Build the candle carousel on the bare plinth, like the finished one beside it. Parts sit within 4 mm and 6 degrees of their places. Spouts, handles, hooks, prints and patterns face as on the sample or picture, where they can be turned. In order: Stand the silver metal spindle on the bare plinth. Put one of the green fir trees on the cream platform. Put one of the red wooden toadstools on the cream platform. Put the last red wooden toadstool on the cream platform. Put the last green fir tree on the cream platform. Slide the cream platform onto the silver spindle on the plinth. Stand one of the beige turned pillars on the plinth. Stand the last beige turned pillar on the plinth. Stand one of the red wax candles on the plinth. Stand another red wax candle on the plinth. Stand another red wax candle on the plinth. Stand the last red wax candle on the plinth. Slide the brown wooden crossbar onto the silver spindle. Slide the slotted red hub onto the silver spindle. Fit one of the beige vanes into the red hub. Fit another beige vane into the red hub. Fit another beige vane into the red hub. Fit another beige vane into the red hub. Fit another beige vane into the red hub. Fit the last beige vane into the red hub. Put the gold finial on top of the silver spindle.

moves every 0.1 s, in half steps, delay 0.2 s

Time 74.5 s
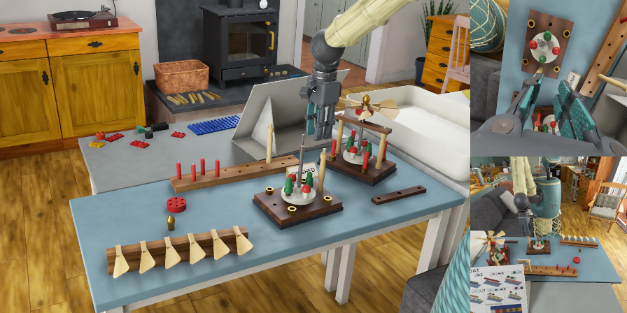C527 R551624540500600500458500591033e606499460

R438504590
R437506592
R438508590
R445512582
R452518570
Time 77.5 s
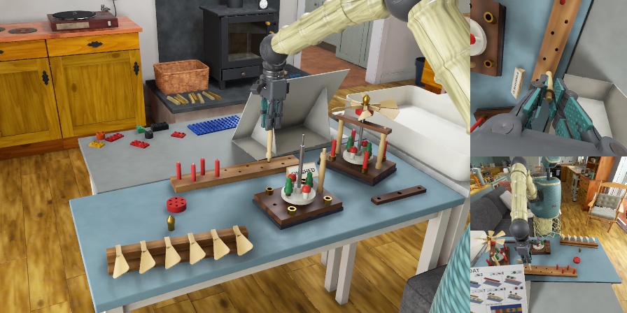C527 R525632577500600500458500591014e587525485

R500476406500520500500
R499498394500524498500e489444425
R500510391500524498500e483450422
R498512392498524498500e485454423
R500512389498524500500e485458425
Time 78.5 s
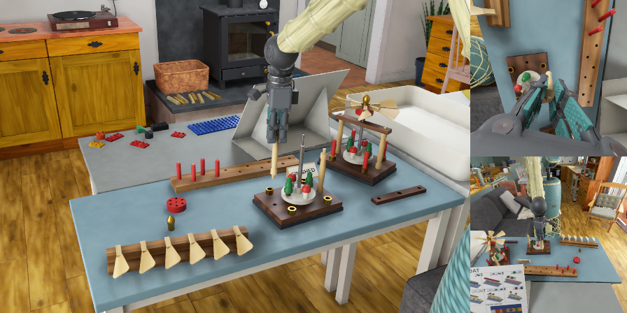C527 R525627525500600500498500600014e583499444

R497526451498510500500
R500526484498504500500
R502518500
hold
hold
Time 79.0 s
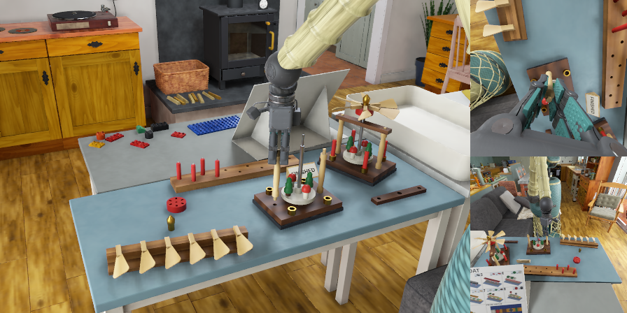C527 R525634511500600500509500600014e579497437

hold
hold
R500506500
R500510498
R500512498
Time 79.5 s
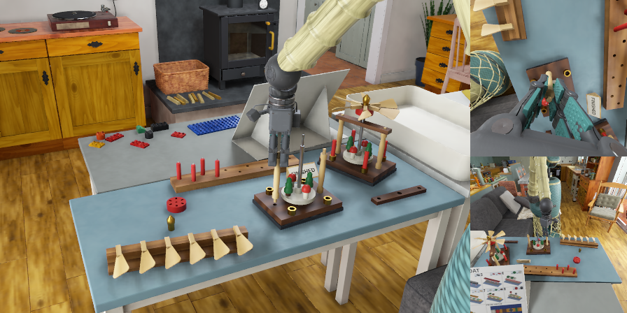C527 R525634511500600500509500600014e579498438

R500512500
R500518500
R500526498
R500530498e483512508
R500532500
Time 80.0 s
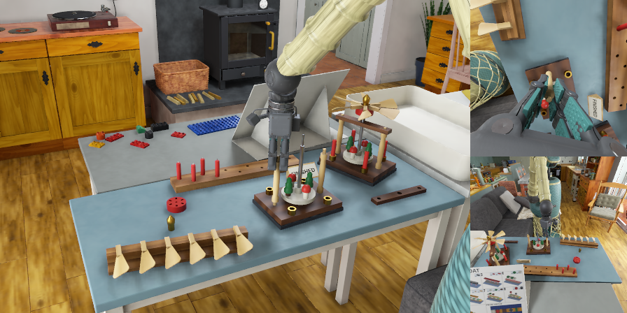C527 R525638511500600500509500600014e578499440

R500524500
hold
hold
R502512500
R502504498500500498516
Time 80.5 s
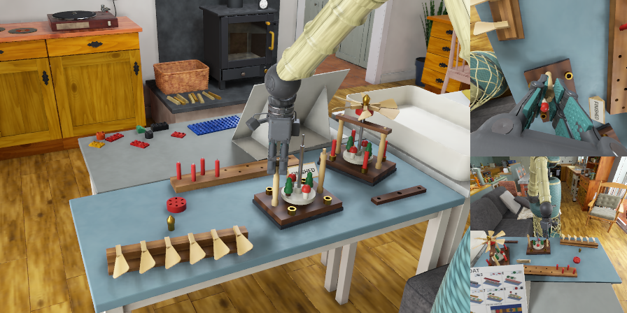C527 R525639511500600500509500600014e577500440

R502502498
hold
hold
R498496500
R500486500
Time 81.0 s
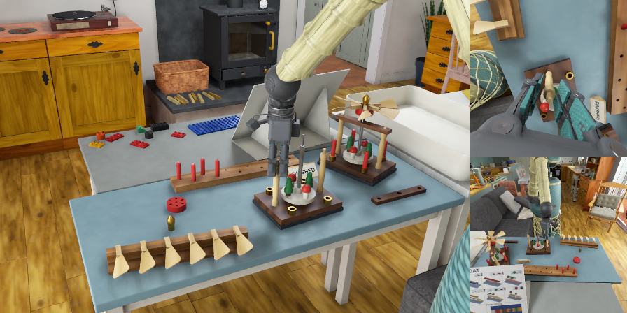C527 R525640511500600500509500600030e577500440

R500472500
R497448503
R488432509500502500500
R465438528500506500500
R443458548500508500500
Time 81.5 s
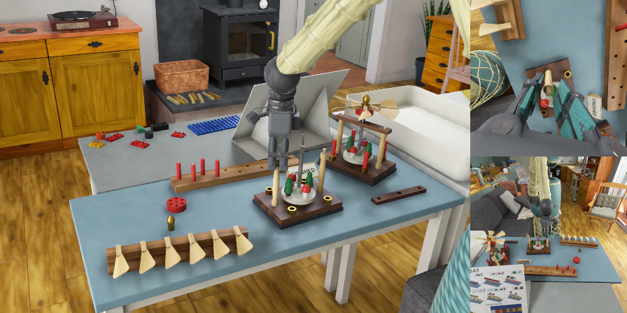C527 R525631511500600500509500600030e580497436

R429494559498510500500e448538532
R424522562500510500497
R424536562500510500500
R426538562500510502500
R426540564502510502500
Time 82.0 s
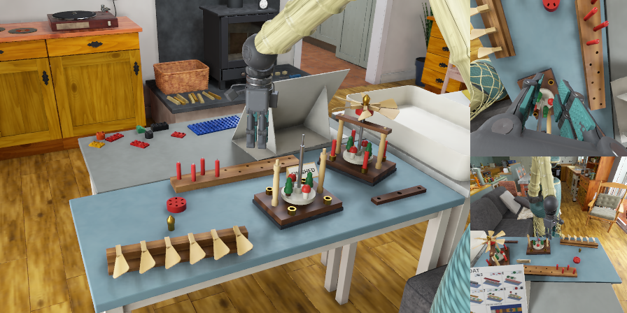C527 R507627525501600499517500598027e566508445

R426540562502510502500
R423540560500510502500
R426540562500510502500
R426540562502510500500e444588545
R425540560502510500500e446592543
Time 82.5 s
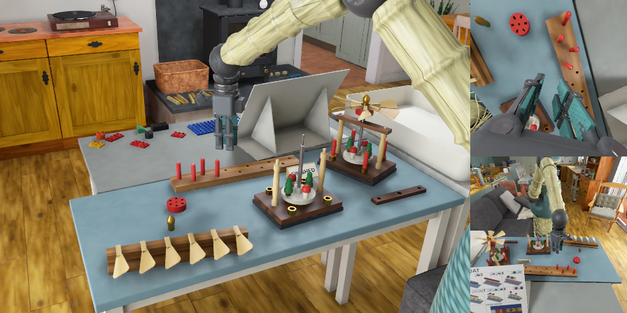C527 R487637542500600499527501596027e551527459

R434542552500508502500e457590545
R448544544500506502500
R471540527502504502500
R490530508
R500514500
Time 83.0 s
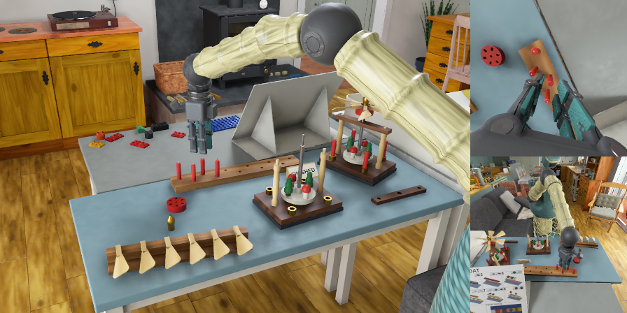C527 R470648556501600499534501594027e541550470

hold
R500502500
hold
hold
hold
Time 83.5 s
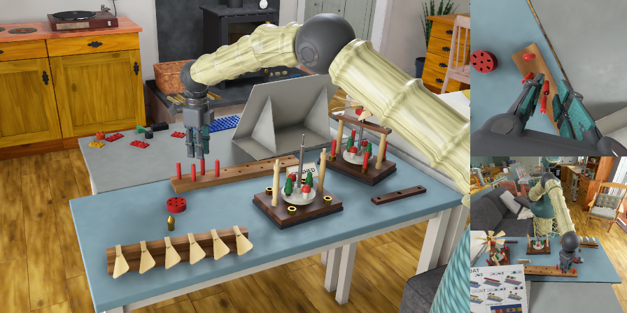C527 R470651557501600500534500594027e540550470

R500508500
R500516500
R500528500
R500536498
R500532498
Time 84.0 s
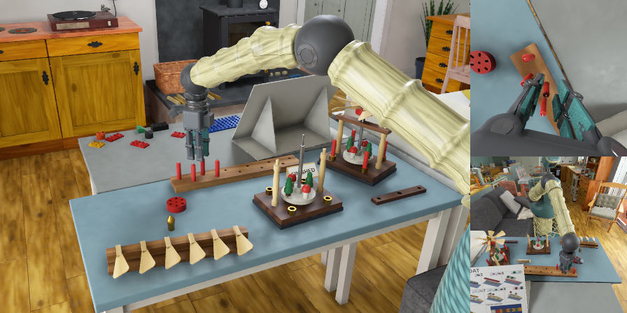C527 R469654557500600500534500594027e540552470

R500520500
hold
hold
R500500498500500500473
hold
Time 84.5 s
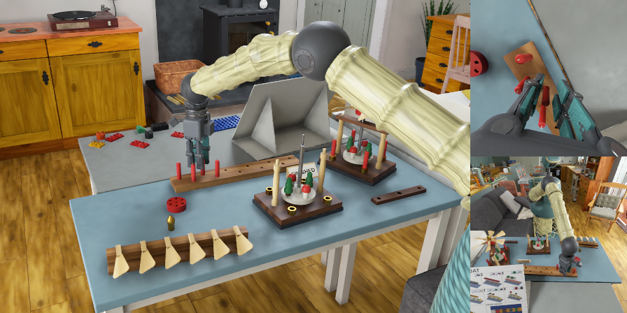C527 R470659557500600500534500594027e539554471

hold
hold
hold
hold
R500486500
R500470500
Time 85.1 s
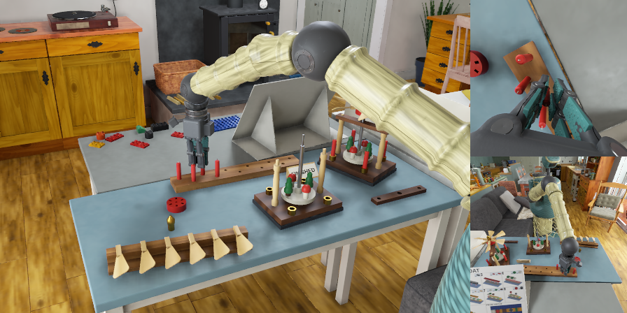C527 R470660557501600500534500594011e539554471

R502444498
R507424494
R523414485500498500500
R543418472500494500500
R565440459500490500500e540412458
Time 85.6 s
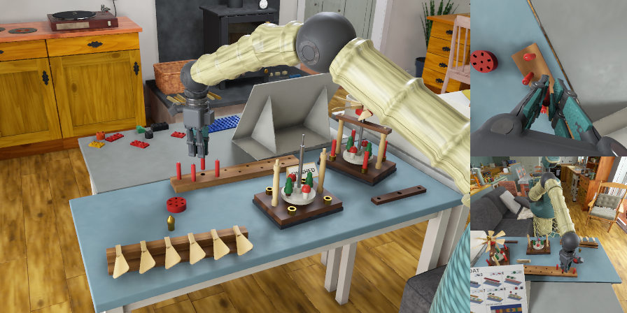C527 R471646556500600500534500594011e543544468

R579468450500488500500e545414455
R586490446498486498500e551420460
R590500443498486498500
R590504443500486498500
R590504443500486498500
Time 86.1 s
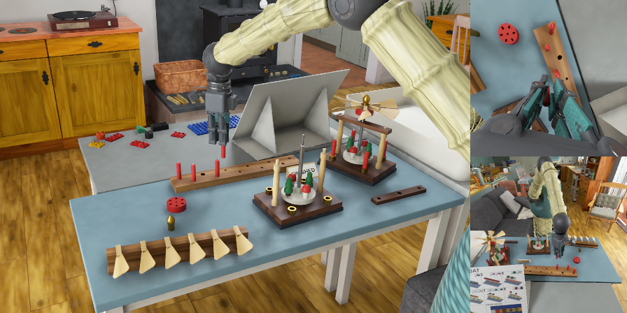C527 R491636544499600500524500597011e557521457

R588506444498486498500
R584514446498488498500
R567534459500490498500
R545552472500492498500e509498502
R521552485
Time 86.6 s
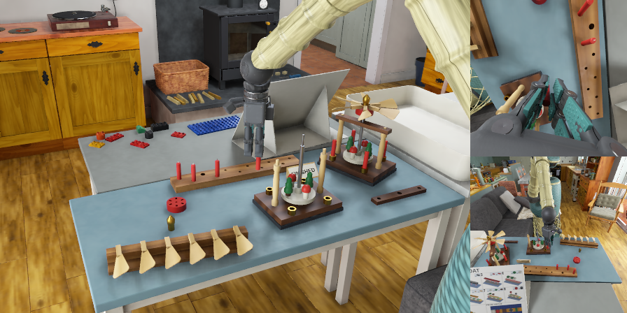C527 R516640528499600500511500599011e571508451

R505534497
R500514500
R500504498
hold
hold
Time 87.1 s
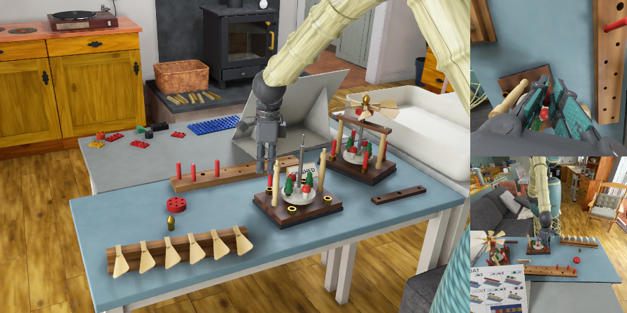C527 R519648526500600500509500600011e570510453

hold
R498504500
R500510500
R500514500
R500514500
R500518500
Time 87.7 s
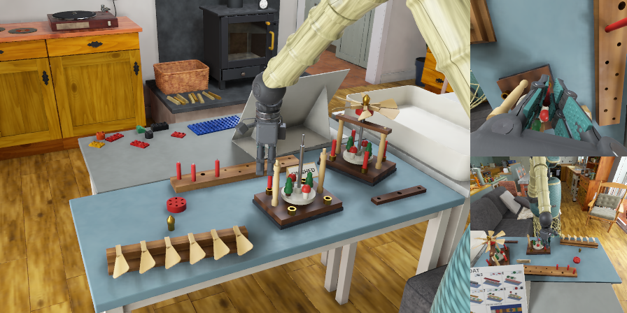C527 R519650526500600500509500600011e569510454

R500524498
R500528498
R500528500
R500526500500500502500
hold
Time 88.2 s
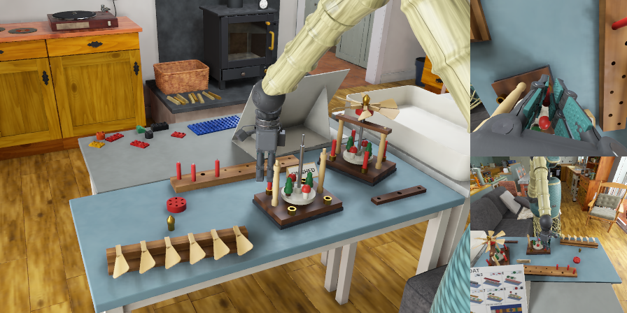C527 R519654526501600500509500600011e567512455

hold
R500514500
R500504500498500502513
R500502500
hold
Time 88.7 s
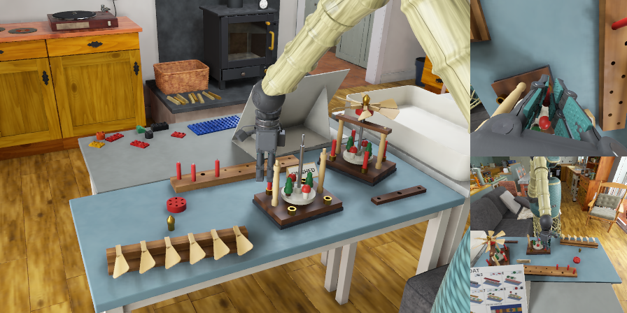C527 R519654526500600500509500600012e568512455

R500496498
R500494498
R500486500
R498472500
R489448507
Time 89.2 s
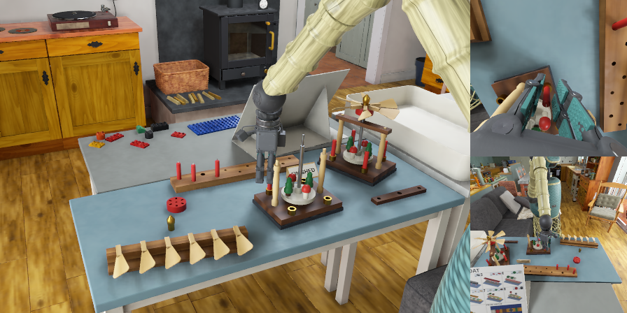C527 R519653526500600500509501600025e569511455

R477432515e499488478
R451448536e478510495
R426476553500500498503e462536523
R415504562500500498500e451556540
R415518562e448566542
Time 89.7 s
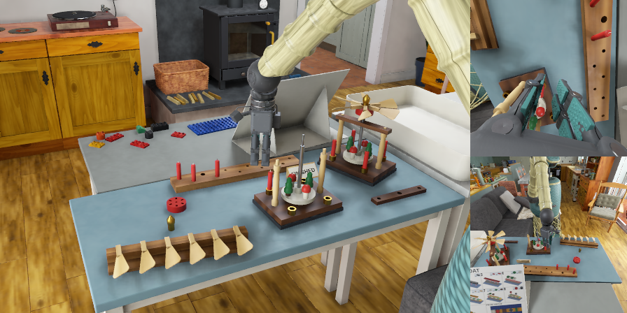C527 R510640531499600500509500600025e566513454

R415520560e448572544
R415520560e450576544
R424526556
R437532547
R463532527
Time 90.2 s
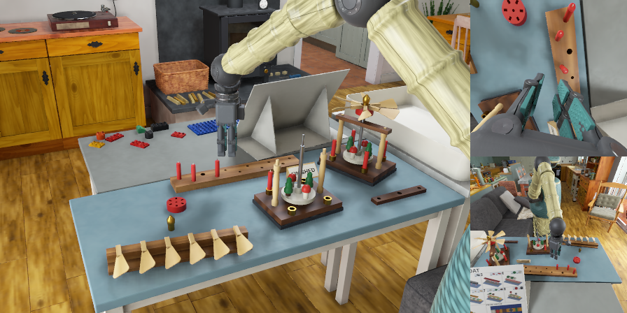C527 R487644548501600499509501600028e552533466

R488528509
R498516500
hold
hold
hold
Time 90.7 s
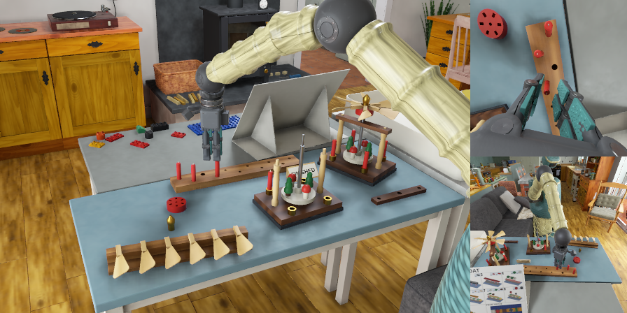C527 R481651553500600499509501600028e549540470

R500506500
R500516500
R500530500
R500536500
R502530500
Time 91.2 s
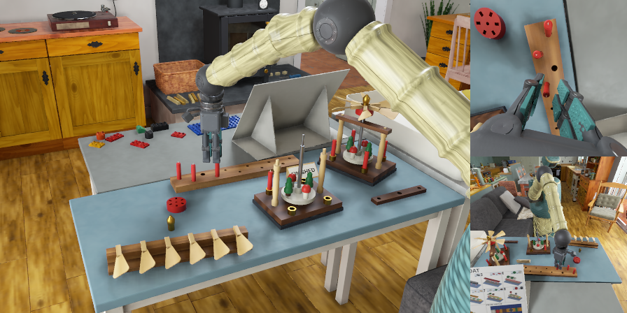C527 R480656553500600500509500600028e548542471

R500520500
R500508498
R500502498
hold
R500500500500500500472
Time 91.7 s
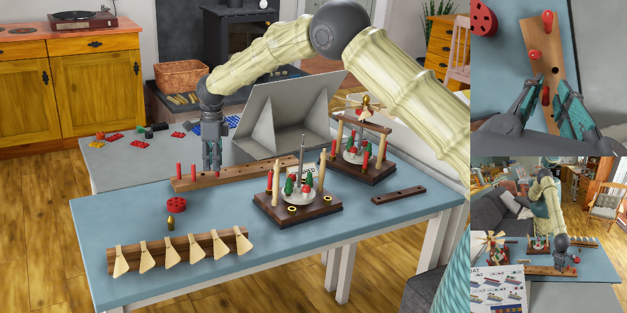C527 R480660554500600500509500600028e547544472

hold
hold
hold
hold
hold
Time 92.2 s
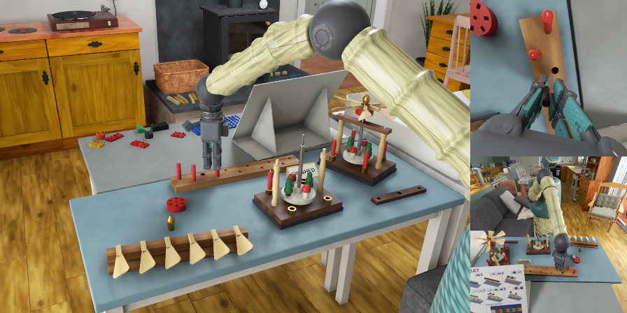C527 R480660554500600500509500600011e547544472

R502486498
R502468498
R500440500
R504422499
R531426493500504500500e523448474
R562442486500508500500
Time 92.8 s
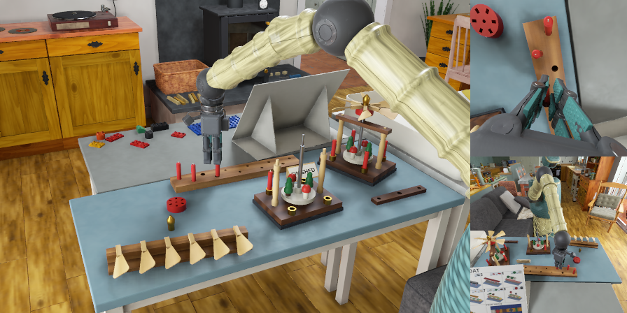C527 R481648553500600500509500600011e550538470

R588468480500510500500
R602492479500512498500
R604506479500512498500
R603506477500512498500
R606504478500512498500
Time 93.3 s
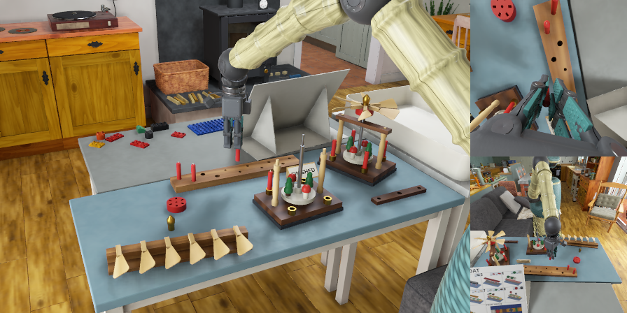C527 R502641549500600500518500598011e562521463

R606504478498512500500
R606506478498512500500e547462483
R603506477500512498500e541466481
R594510479500512498500e539474489
R578516483500510498500e532482497
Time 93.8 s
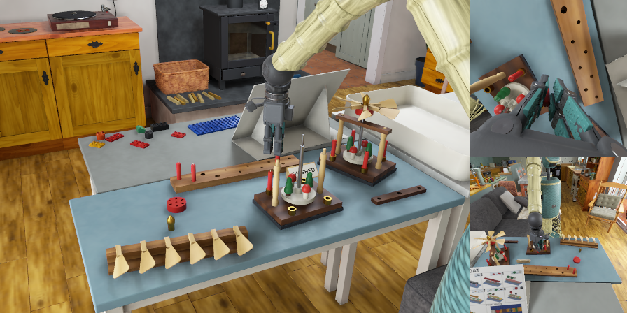C527 R531643543499600500529500596011e577509459

R545522492e513496503
R516522497
R500516500
R498506500
R500500500
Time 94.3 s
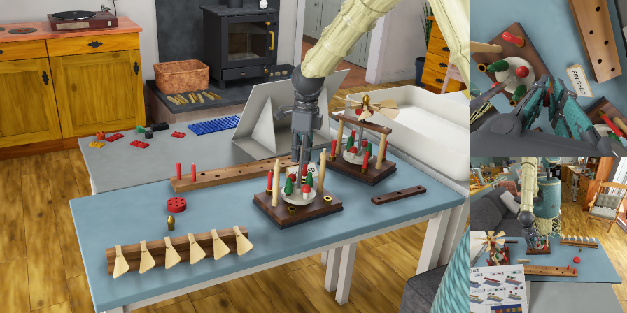C527 R545648540500600500534500594011e581508460

hold
hold
R500504500
R500508500
R500512500
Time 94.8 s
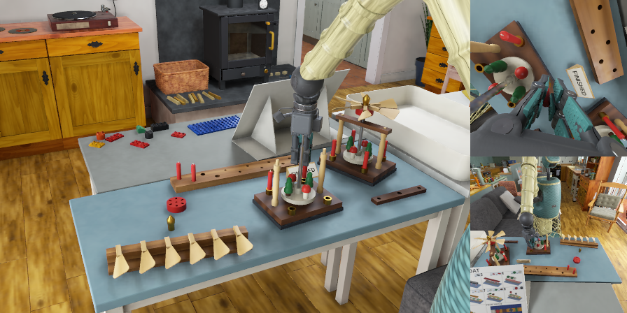C527 R545649540500600500534500594011e580508460

R500514498
R500520498
R500524500
R500528500
R500526500
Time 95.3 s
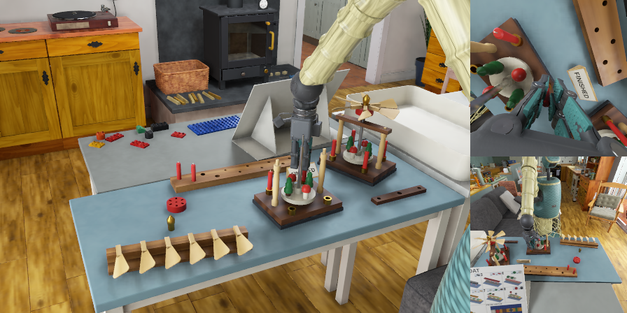C527 R545653540500600500534500594011e579511463

R500524498
hold
R502524500
hold
R502522500
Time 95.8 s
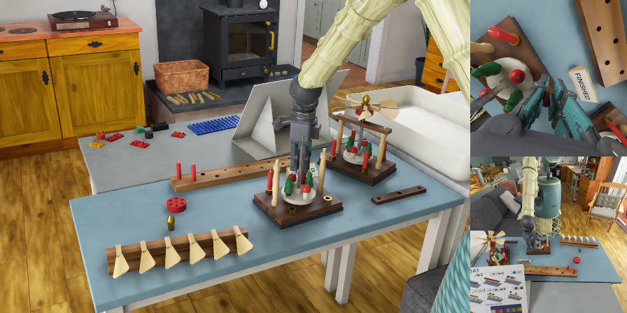C527 R544654540501600500534500594011e578511463

R500514500
R500504500498500502513
R500502498
hold
hold
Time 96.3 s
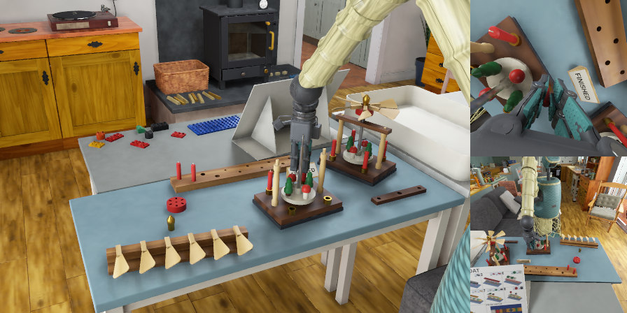C527 R545654540500600499534501594024e579511463

R500494500
R500486500
R498472500
R488448501
R474432502
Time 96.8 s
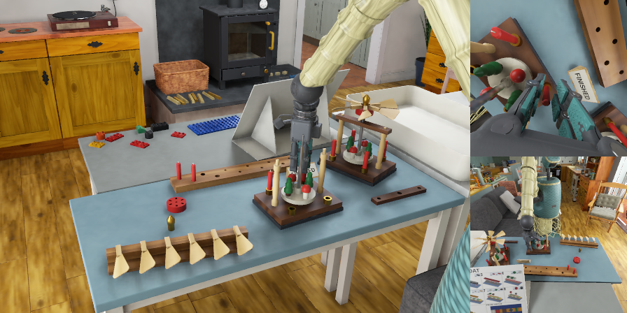C527 R544651540499600500534501594024e581509462

R444442504
R413466507500502498503e449514483
R398492510e433530492
R393506509500500500500e435540502
R396508511
